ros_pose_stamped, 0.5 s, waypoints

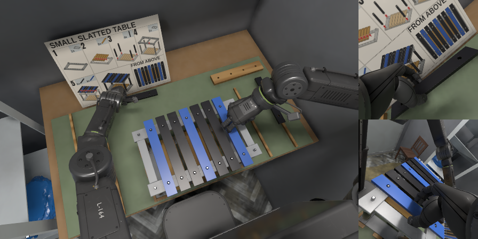R 358 -151 259, -2 -3 -100, 0 100 -3, 37, tips 12 14 105, 20 64 106, 6 64 105, -8 34 52, -18 33 48. L 698 163 30, 0 -9 -100, -100 7 -1, 27, tips 12 -21 104, 20 -58 106, 5 -63 105, -8 -34 48, -18 -34 44. Base. Camera 212 102 847, 35 -15 -92, -35 -94 2
right_pose: {position: {x: 0.3577, y: -0.1509, z: 0.2590}, orientation: {x: 0.000, y: -1.000, z: 0.014, w: 0.008}}
right_gripper: {position: 0.0369}
right_thumb: {thumb_x: 0.0123, thumb_y: 0.0144, thumb_z: 0.1049}
right_index: {index_x: 0.0203, index_y: 0.0642, index_z: 0.1058}
right_middle: {middle_x: 0.0056, middle_y: 0.0635, middle_z: 0.1053}
right_ring: {ring_x: -0.0085, ring_y: 0.0338, ring_z: 0.0521}
right_little: {little_x: -0.0183, little_y: 0.0334, little_z: 0.0477}
left_pose: {position: {x: 0.6976, y: 0.1631, z: 0.0298}, orientation: {x: 0.683, y: -0.729, z: 0.033, w: 0.029}}
left_gripper: {position: 0.0269}
left_thumb: {thumb_x: 0.0124, thumb_y: -0.0210, thumb_z: 0.1039}
left_index: {index_x: 0.0198, index_y: -0.0581, index_z: 0.1057}
left_middle: {middle_x: 0.0052, middle_y: -0.0628, middle_z: 0.1054}
left_ring: {ring_x: -0.0081, ring_y: -0.0339, ring_z: 0.0480}
left_little: {little_x: -0.0180, little_y: -0.0338, little_z: 0.0437}
base: {forward: 0.0000, left: 0.0000, turn_left: 0.000}

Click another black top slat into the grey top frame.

right_pose: {position: {x: 0.3568, y: -0.1642, z: 0.2446}, orientation: {x: -0.002, y: -0.999, z: 0.052, w: 0.000}}
right_gripper: {position: 0.0357}
right_thumb: {thumb_x: 0.0123, thumb_y: 0.0150, thumb_z: 0.1049}
right_index: {index_x: 0.0203, index_y: 0.0631, index_z: 0.1058}
right_middle: {middle_x: 0.0056, middle_y: 0.0642, middle_z: 0.1052}
right_ring: {ring_x: -0.0085, ring_y: 0.0343, ring_z: 0.0544}
right_little: {little_x: -0.0177, little_y: 0.0332, little_z: 0.0495}
left_pose: {position: {x: 0.6958, y: 0.1632, z: 0.0286}, orientation: {x: 0.682, y: -0.730, z: 0.030, w: 0.031}}
left_gripper: {position: 0.0118}
left_thumb: {thumb_x: 0.0145, thumb_y: -0.0386, thumb_z: 0.0984}
left_index: {index_x: 0.0180, index_y: -0.0445, index_z: 0.1018}
left_middle: {middle_x: 0.0053, middle_y: -0.0524, middle_z: 0.1016}
left_ring: {ring_x: -0.0082, ring_y: -0.0341, ring_z: 0.0478}
left_little: {little_x: -0.0177, little_y: -0.0338, little_z: 0.0437}
base: {forward: -0.0001, left: 0.0000, turn_left: 0.000}
